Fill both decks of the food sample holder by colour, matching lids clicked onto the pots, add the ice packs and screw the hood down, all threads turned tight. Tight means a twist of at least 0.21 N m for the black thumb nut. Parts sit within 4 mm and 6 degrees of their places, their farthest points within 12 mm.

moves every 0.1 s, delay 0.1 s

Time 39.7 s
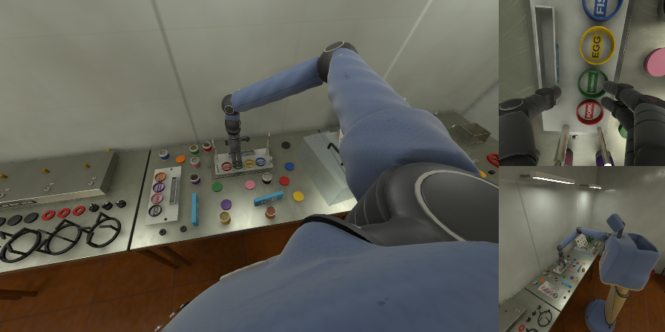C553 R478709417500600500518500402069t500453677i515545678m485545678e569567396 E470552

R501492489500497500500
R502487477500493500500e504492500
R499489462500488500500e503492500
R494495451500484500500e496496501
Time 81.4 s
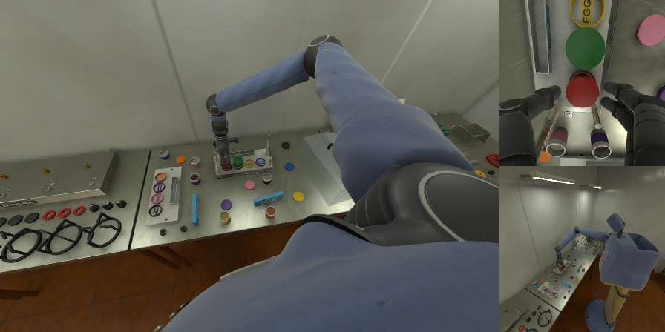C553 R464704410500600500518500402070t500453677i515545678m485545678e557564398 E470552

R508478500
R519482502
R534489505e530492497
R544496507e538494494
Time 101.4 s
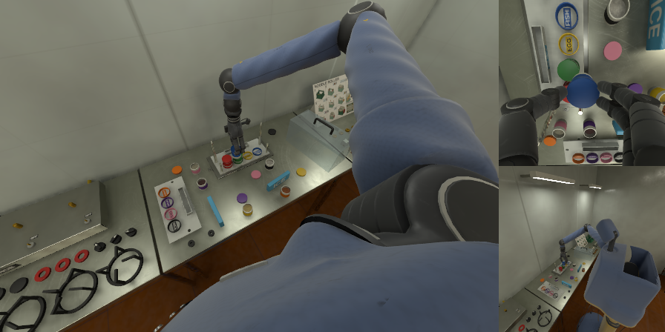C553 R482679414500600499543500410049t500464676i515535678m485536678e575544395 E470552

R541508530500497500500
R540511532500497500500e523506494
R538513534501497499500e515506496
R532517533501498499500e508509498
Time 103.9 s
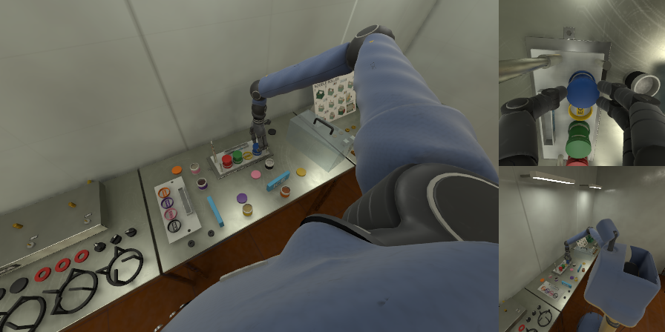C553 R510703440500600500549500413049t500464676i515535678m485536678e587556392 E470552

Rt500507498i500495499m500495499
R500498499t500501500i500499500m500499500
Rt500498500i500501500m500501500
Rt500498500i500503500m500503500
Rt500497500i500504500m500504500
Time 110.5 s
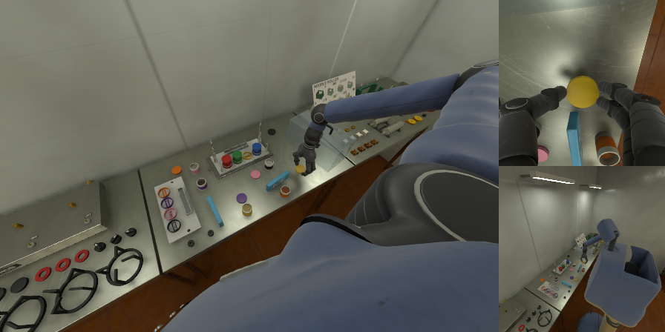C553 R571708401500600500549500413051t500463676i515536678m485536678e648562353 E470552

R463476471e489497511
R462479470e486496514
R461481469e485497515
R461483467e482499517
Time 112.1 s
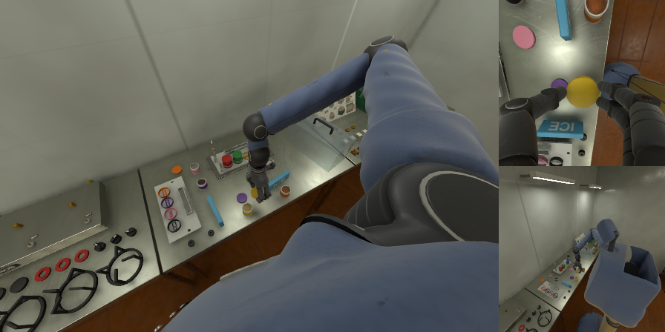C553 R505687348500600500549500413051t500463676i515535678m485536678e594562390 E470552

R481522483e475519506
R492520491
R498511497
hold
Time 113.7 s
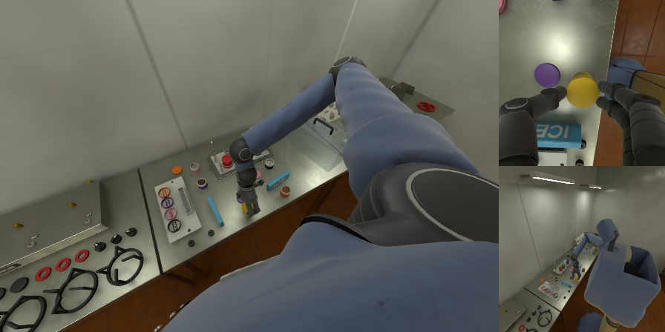C553 R496706340500600500550500413051t500463676i515535678m485536678e579576393 E470552

R499506499
R499507499
R500506499
R500503498
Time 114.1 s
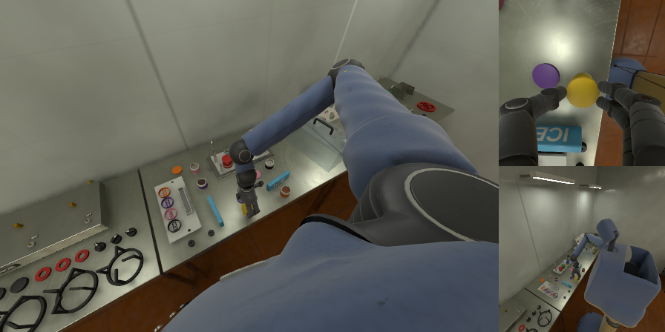C553 R496708340500600500550500413051t500463676i515535678m485536678e579578393 E470552

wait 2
R500502498t500510498i500491498m500491498
Rt500521495i500483496m500483496
R500502498t500531489i500475493m500475493
R500503498t500532489m500475493e501499500
R500504498t500532489i500475493m500474493e502500500
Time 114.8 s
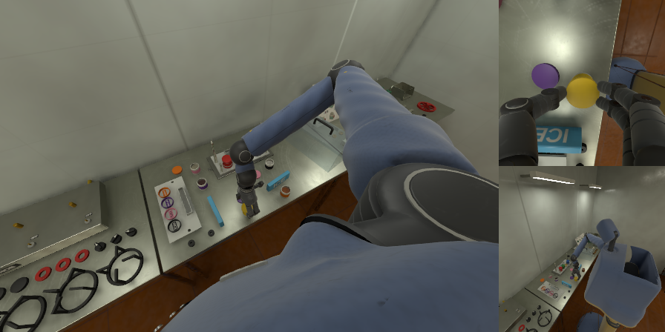C553 R496709340500600500550500413049t500463676i515534677m485536677e579579393 E470552

R500505498
R500507498
R500508498
R500509498
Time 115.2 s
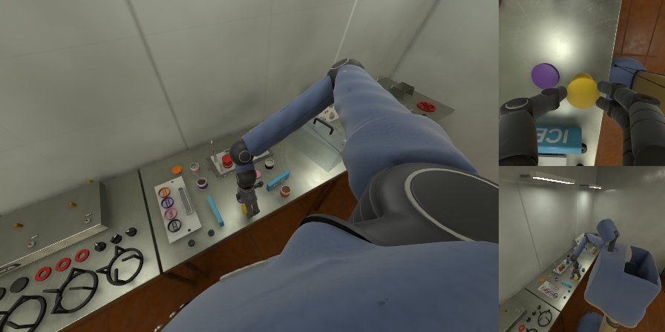C553 R496709341500600500550500413048t500464676i515534677m485535677e578578393 E470552

R500510498
hold
hold
R500498498t500527491i500480495m500479495
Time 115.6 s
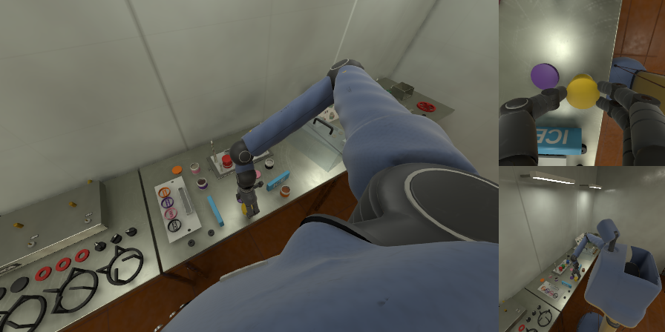C553 R496710341500600500550500413048t500464676i515534677m485535677e578578394 E470552

R502486501t500524493i500483496m500482496
R508476513t500521494i500484496m500484496
R514469526t500519495i500485497m500485497
R517474538t500517496i500487497m500486497e542473490
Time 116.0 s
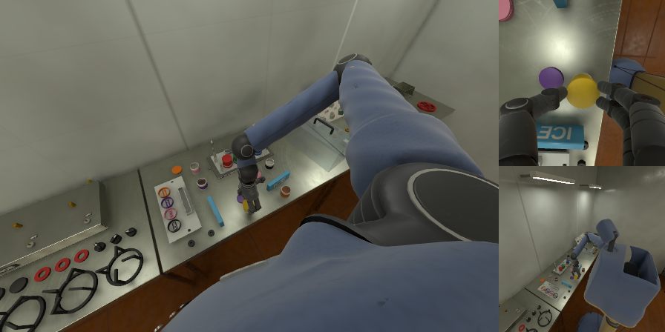C553 R498703344500600500550500413049t500464676i515534678m485536678e582574392 E470552

R517480546m500487497e540477488
R513485551t500516496i500488497e534481489
R509488553e526484491
R506490554t500515496m500488497
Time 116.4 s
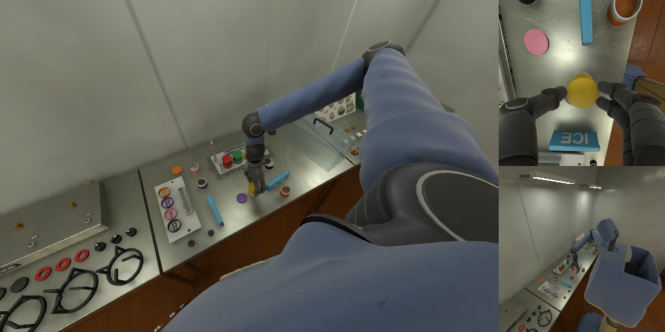C553 R504695366500600499550500413049t500464676i515535678m485536678e597565389 E470552

R503490555i500489498m500488498
R501491554
R499492553e501494500
R496493554t500514497e494493503
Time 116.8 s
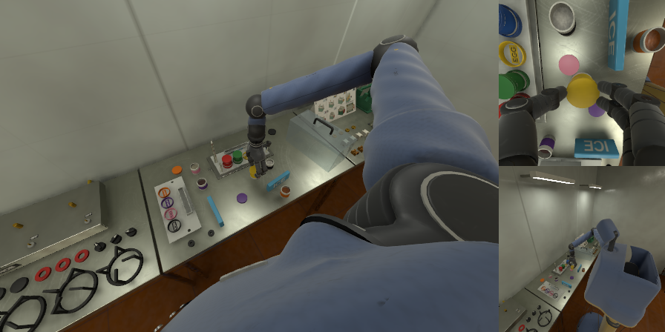C553 R506692390500600499550499413050t500464676i515535678m485536678e603560386 E470552

R493495553e486496506
R489497554e481499508
R487499552e477499509
R483502549
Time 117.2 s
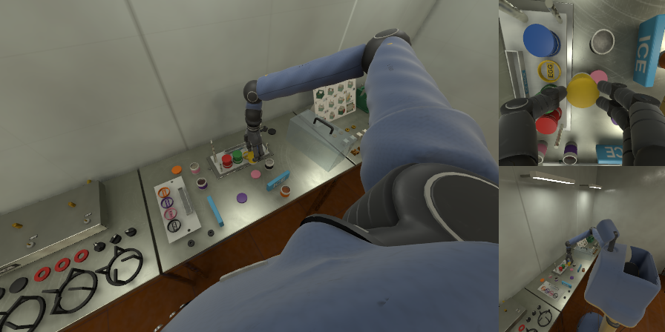C553 R502690414500600499550499413050t500463676i515535678m485536678e597557389 E470552

R481506545
R484512531
R489513517
R495508505
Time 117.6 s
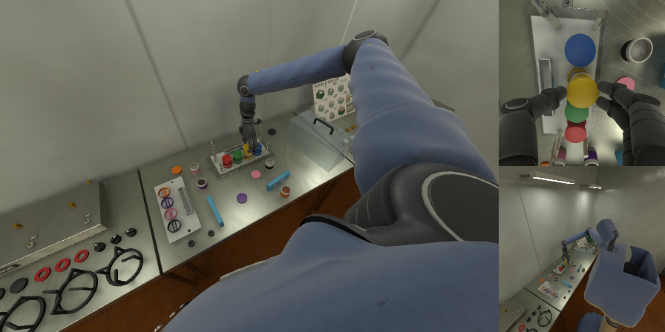C553 R495695431500600499550499413050t500463676i515535678m485536678e585559392 E470552

R499501500
hold
hold
hold
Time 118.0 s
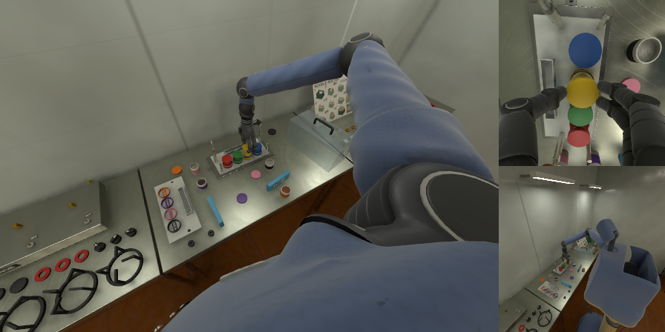C553 R495696432500600500550500413050t500463676i515535678m485536678e583561393 E470552

R499506498
R500513498
R500514498
R500511498
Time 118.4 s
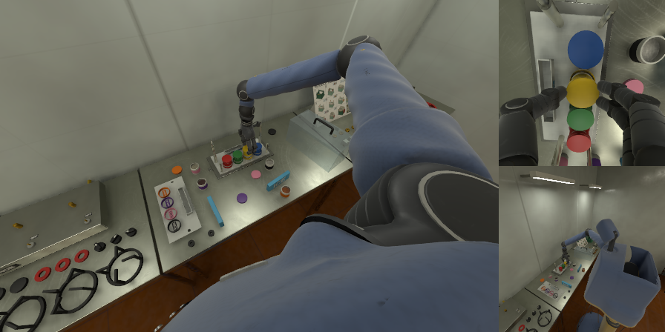C553 R495701432500600500549500413050t500463676i515535678m485536678e583563393 E470552

R500506498
hold
hold
hold
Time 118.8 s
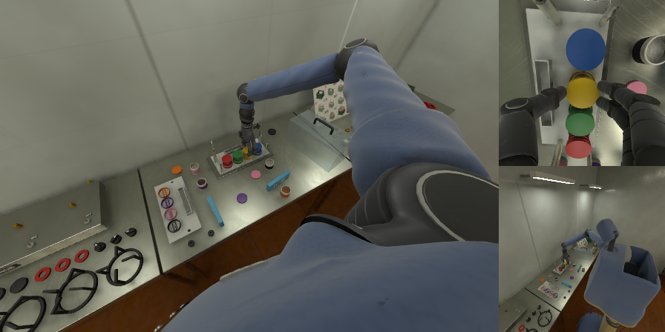C553 R495703432500600500549500413050t500463676i515535678m485536678e582565393 E470552

R499499498t500507499i500495499m500494499
R499498498t500501500i500499500m500499500
Rt500499500i500502500m500502500
Rt500498500i500503500m500503500
Rt500497500i500504500m500504500
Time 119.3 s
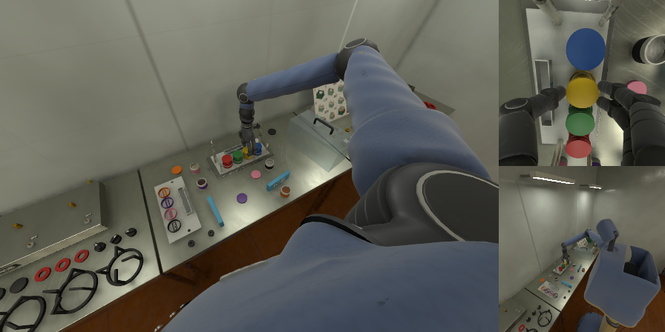C553 R495703432500600500549500413053t500461677i515536678m485537678e582565393 E470552

Rt500492500i500509500m500508500
Rt500492500
Rt500495500
hold
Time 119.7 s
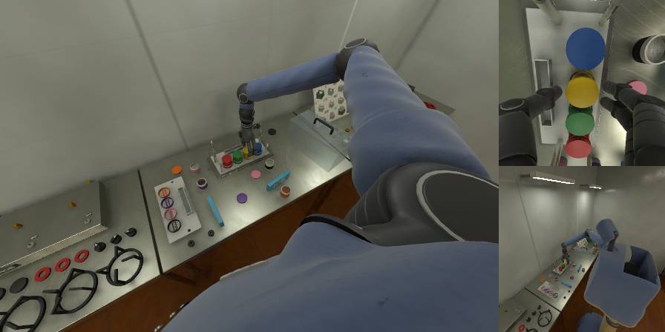C553 R495703432500600500550500413068t500454677i515544678m485544678e582565393 E470552

R500496499t500505500i500495500m500495500
R500487499t500512500i500488500m500488500
R499477496500501500500t500512500i500488500m500488500e501489501
R494473485500506500500t500501500i500499500m500499500
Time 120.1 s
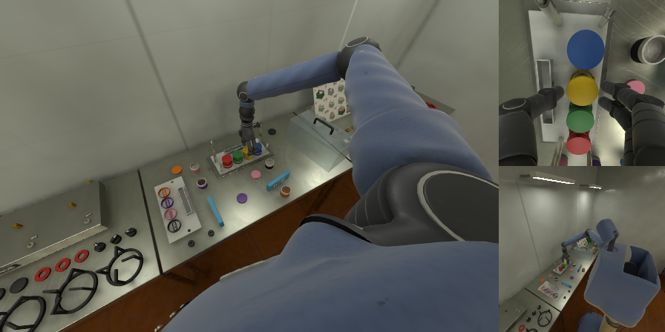C553 R495700432500600500549500413055t500461677i515538678m485538678e583564393 E470552

R489475473500511500500t500505499i500496499m500496499
R483481461500515500500t500504500i500496500m500496500
R480489453499518499500t500505499i500496499m500496499
R479495450499521499500t500509498i500493499m500493499
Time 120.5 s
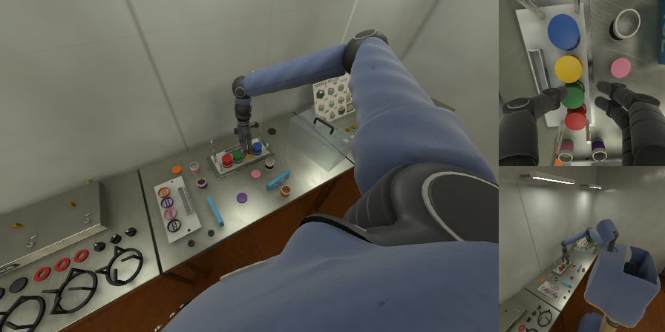C553 R489690419500600500533500405044t500466677i515533678m485533678e585559393 E470552

R478497450500523500500t500502500i500499500m500499500e491507502
R479498450500524500500t500506499i500496500m500496500e487506503
R479499449499525500500t500497501i500501501m500501501
R479501449499526500500
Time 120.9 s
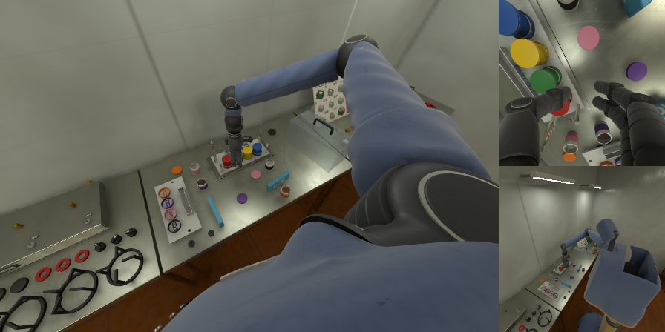C553 R480690397500600501498501400035t500472676i515529678m485529677e580562394 E470552

R479500450499526500500
R479501450499526500500e478513503
R479502450499526500500e475508504
R478504450500526500500e466497506
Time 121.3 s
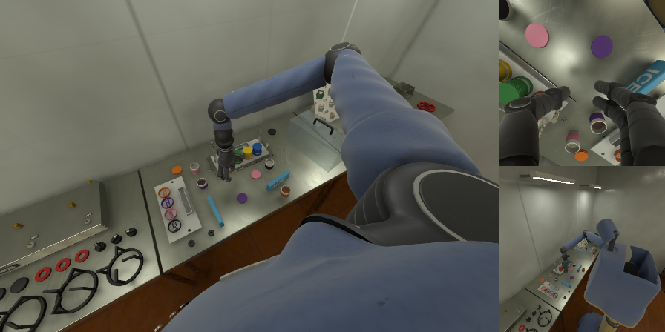C553 R471691376500600500460500409039t500469676i515530678m485530678e571568395 E470552

R479505449500525500500e464500505
R478505450500524500500e466510503
R479508450499522500500e465519500
R480511452499520500500e464519499
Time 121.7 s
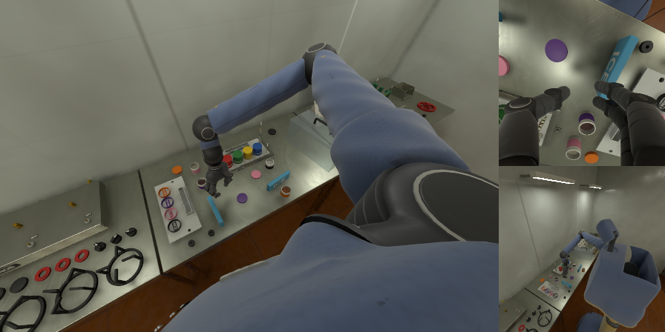C553 R463694355500600500429500429039t500468676i515530678m485530678e555569398 E470552

R482515455499518500500e458506499
R487517468500513500500e468504499
R492516482500508500500e484509498
R497510492
